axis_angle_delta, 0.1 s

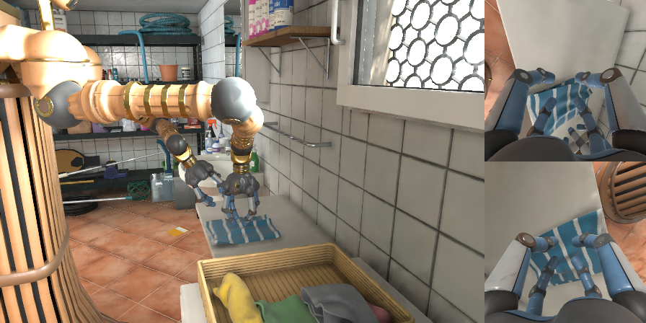R 604 -105 86, -2 0 -100, -29 96 1, 43, tips 0 -31 179, 32 0 179, 0 32 179, -32 0 179. L 567 120 98, 55 -3 -83, 62 68 39, 62, tips 0 41 179, 40 0 179, -1 -41 179, -41 0 179. Base. Camera 252 -1242 611, 29 92 -25, 95 -30 -1

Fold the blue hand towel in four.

right position: 1.4 1.3 -0.5; rotation: 0.01 -0.07 1.00 7.0; gripper: 4.3; thumb: 0.0 0.0 0.0; index: 0.0 0.0 0.0; middle: 0.0 0.0 0.0; ring: 0.0 0.0 0.0
left position: -4.0 -1.2 -1.0; rotation: -0.04 -1.00 -0.01 5.4; gripper: 6.2; thumb: 0.0 0.0 0.0; index: 0.0 0.0 0.0; middle: 0.0 0.0 0.0; ring: 0.0 0.0 0.0
base: 0.0 0.0 0.0
